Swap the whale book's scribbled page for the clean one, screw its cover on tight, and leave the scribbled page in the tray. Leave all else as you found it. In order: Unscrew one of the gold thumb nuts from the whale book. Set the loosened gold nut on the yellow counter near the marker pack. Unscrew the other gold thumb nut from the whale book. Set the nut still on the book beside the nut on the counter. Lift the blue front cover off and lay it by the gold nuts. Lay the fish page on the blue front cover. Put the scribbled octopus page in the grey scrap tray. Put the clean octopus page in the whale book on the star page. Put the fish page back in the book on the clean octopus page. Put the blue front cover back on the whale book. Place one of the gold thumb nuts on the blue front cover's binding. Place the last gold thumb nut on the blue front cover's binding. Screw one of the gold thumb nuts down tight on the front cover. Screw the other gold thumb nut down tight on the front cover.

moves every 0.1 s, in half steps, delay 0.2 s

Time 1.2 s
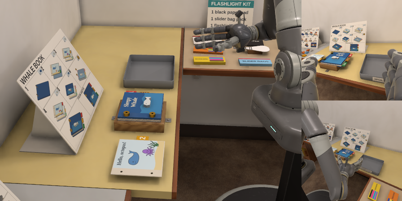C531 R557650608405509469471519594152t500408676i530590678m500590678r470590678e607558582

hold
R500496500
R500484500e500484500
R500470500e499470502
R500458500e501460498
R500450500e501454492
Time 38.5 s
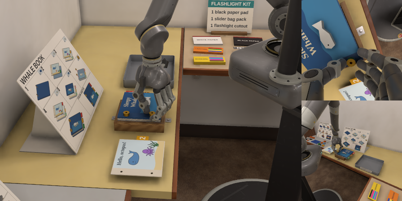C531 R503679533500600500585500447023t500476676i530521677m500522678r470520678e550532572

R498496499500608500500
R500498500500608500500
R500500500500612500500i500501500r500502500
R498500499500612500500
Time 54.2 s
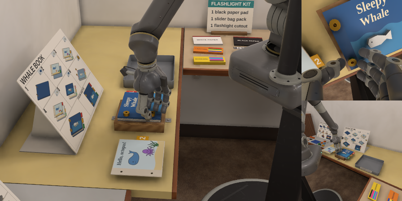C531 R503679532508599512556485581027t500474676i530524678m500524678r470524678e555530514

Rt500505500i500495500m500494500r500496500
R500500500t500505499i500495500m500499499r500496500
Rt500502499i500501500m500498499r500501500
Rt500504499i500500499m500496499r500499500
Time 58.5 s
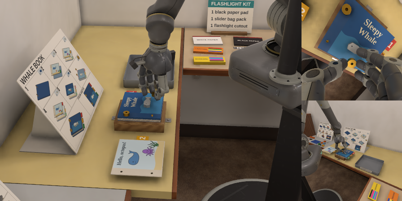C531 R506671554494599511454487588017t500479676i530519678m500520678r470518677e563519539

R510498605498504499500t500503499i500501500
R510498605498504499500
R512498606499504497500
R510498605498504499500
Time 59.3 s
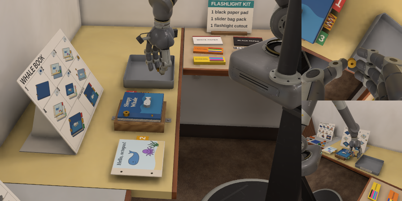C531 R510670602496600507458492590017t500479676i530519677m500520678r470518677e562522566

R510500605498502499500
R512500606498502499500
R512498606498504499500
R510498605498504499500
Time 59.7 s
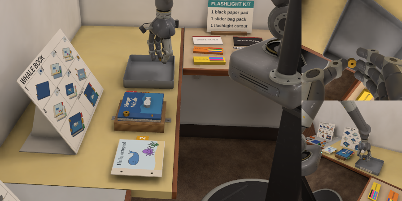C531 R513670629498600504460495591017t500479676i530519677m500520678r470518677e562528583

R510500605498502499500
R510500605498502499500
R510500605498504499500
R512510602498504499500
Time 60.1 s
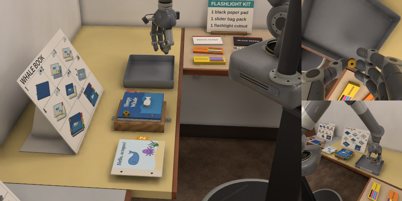C531 R515670649499600502462497592017t500479676i530519677m500520678r470518677e562533593

R512526597
R509550578500502500500
R505568557t500504499i500499500
R501572538m500494498
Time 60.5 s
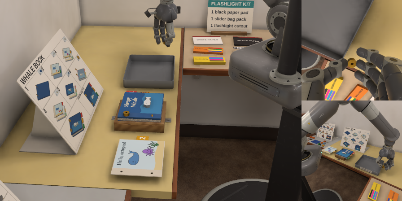C531 R517673672500600500464500593017t500479676i530519677m500520678r470518677e562545606

R500562524t500505498i500498500r500499500
R502548516t500506498m500493498
R501536512500500500500t500505499m500495499
R499518506t500501500i500501500m500498500
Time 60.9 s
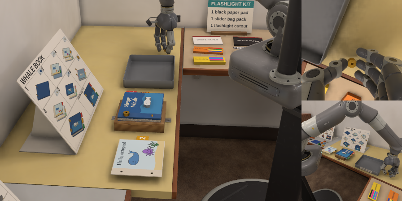C531 R518688682500600500464500593017t500479676i530518677m500520678r470518677e560559615

R500504500t500499500i500502500m500501500r500502500
Rt500497500i500504500m500502500r500503500
Rt500496500i500504500m500503500r500505500
R500502500t500495500i500505500m500504500r500505500
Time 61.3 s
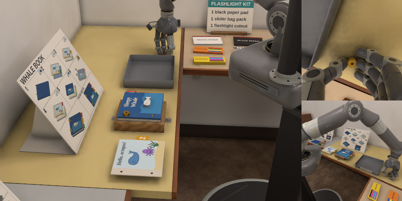C531 R519692684500600500464500593019t500478676i530518677m500521679r470518677e559563617

Rt500495500i500505501m500506500r500505501
Rm500506500
Rm500505500
R500500500t500498500r500502500
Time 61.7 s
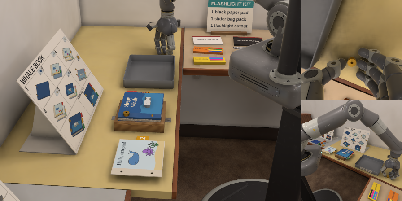C531 R519692684500600500464500593026t500474676i530523677m500524678r470523677e559563617

Ri500501500m500503500
Rr500501500
hold
Rm500499500
Rm500498500
R500492500500504500500m500497500
R500446500500520500500m500498500
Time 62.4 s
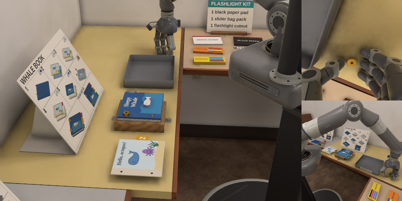C531 R518693684500600500464500593034t500471676i530526678m500529678r470526678e559563617

R498398490500536500500
R491396457500544500500
R478426420500546500500
R470462395501546498500
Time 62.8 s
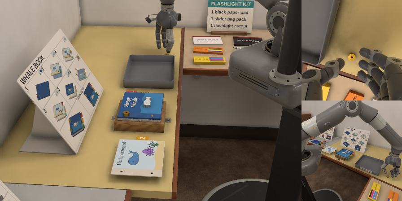C531 R518681683500600500478500598031t500471676i530526678m500526678r470526678e560555613

R468488379499546497500
R469500377498546499500
R468502379498546499500
R469502377498544499500
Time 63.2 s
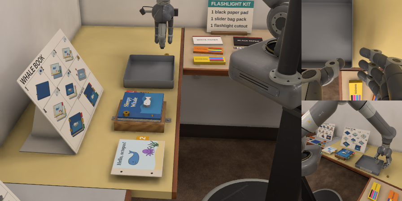C531 R513671661500600501514499599031t500471676i530526678m500526678r470526678e556541596

R469502377498544499500
R469500377500546500500
R468500379500546500500
R469502377498544499500
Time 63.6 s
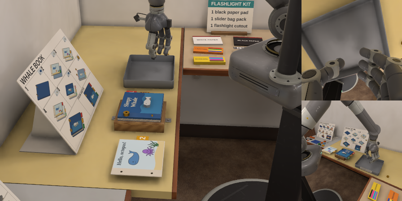C531 R506671633500600500548500588031t500471676i530526678m500526678r470526678e551534578

R467502378498544499500
R467502376498546499500
R469500377500546500500
R468500379500546500500
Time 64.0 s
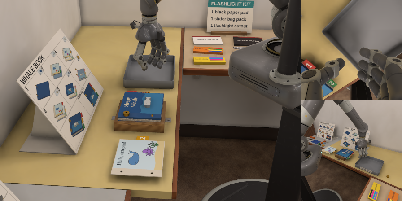C531 R498672602500600500578500562031t500471676i530526678m500526678r470526678e548530555

R468502379498544499500
R468502379498544499500
R469500377500546500500t500501500
R469500377500546500500t500504499i500498500m500498500r500499500
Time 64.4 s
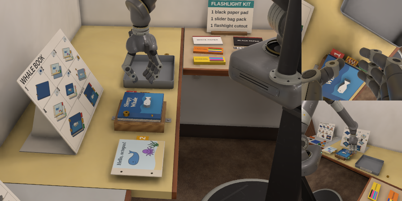C531 R491672575500600500595500531031t500471676i530526678m500526678r470526678e548530536

R468502379500542500500t500502500i500499500
R467502378500526500500t500503500i500498500
R471502387t500500501i500499500r500499500
R482500431i500500499
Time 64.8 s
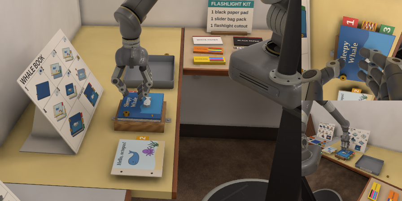C531 R484672547500600500600500499028t500474676i530525678m500525678r470525678e549534518

R496500481t500499500i500501500
Ri500501500
R501500503
R500502500
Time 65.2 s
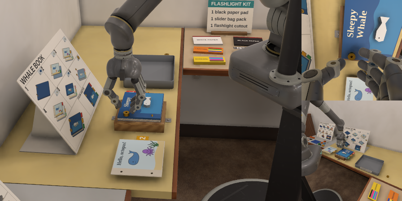C531 R481672534500600501600500498027t500473676i530524678m500524678r470525678e550536513

R501516503
R501530503
R502532501
R502524501
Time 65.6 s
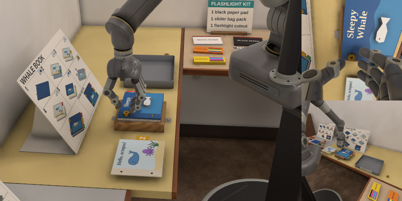C531 R481674535500600500600500498028t500473676i530525678m500524678r470525678e549536513

R502512501
hold
hold
Rt500504500i500496500m500496500r500497500
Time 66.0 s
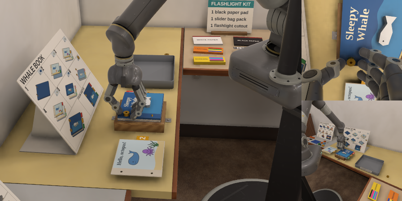C531 R481679535500600500600500498028t500473676i530525678m500524678r470525678e546539513

Rt500505500m500495500r500496500
Rt500505500i500495500m500495500r500496500
Rt500505500i500495500m500496500r500496500
Rt500501499i500501500m500499500r500501500
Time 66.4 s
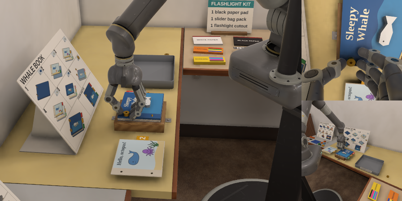C531 R481679535500600500600500498021t500476676i530522678m500521678r470522678e546539513

Rt500504499i500500499r500500499
Rt500507497i500499499m500498499r500499499
Rm500497498r500497499
Rt500503498i500499500m500499499r500499500
Rt500503499m500498499
hold
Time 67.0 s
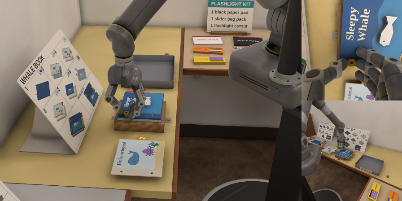C531 R481679535500600500600500498016t500480675i530519677m500519677r470519677e546539513

hold
R502500501500452500500
R501500503500410500500
R499500502498436499500m500498500
hold
R502500496500498500500
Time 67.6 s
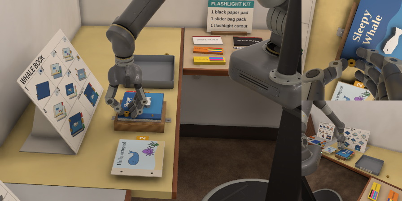C531 R481679535500600500595500532015t500480675i530519677m500519677r470519677e546537518

hold
hold
R501502498500452500500
R501500498500410500500
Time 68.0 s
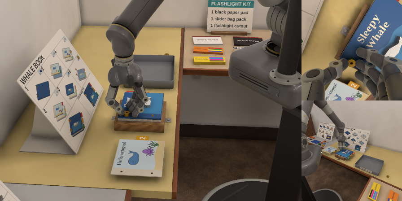C531 R481679535500600500591500541015t500480675i530519677m500519678r470519677e546537519

R502500501500436500500
R501500503500478500500
hold
hold
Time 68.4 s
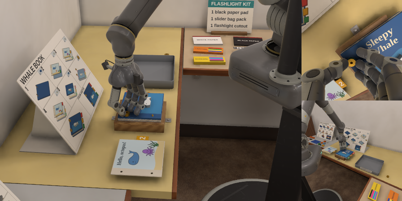C531 R481679535500600500566500575015t500480675i530519677m500518678r470519677e545535524

R500502500500452500500
R500502500500410500500
R499500502500436500500
hold
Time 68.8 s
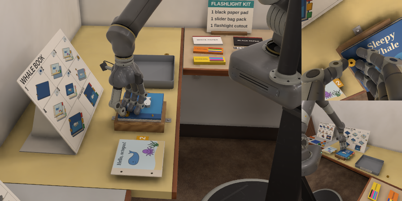C531 R481679535500600500544500590014t500481675i530519677m500518678r470519677e545535528

R500502500500498500500
Rm500498499
R501500503500492500500
R500500500500452500500
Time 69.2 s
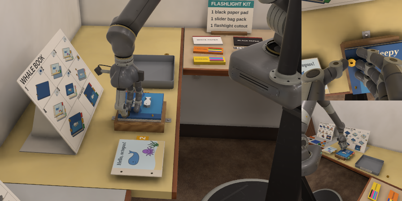C531 R481679535500600500526500596014t500480675i530519677m500518678r470519677e545534529

R499502502500408500500
R499502502500390500500
R499500502500388500500
R499500502500388500500
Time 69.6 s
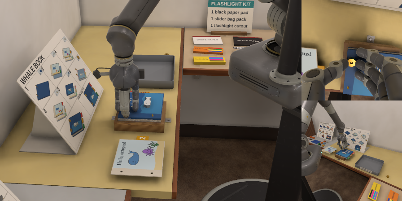C531 R481679535500600500479500598014t500480675i530519677m500518677r470519677e544534536

R498502499500388500500
R498502499500386500500
R500502500500386500500
R499502502500388500500
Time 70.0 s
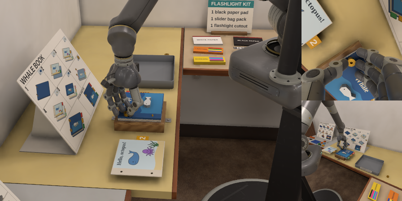C531 R481679535500600500417500556014t500480675i530519677m500518677r470519677e543534543

R499502502500388500500
R498502499500388500500
R498502499500388500500
R500502500500386500500
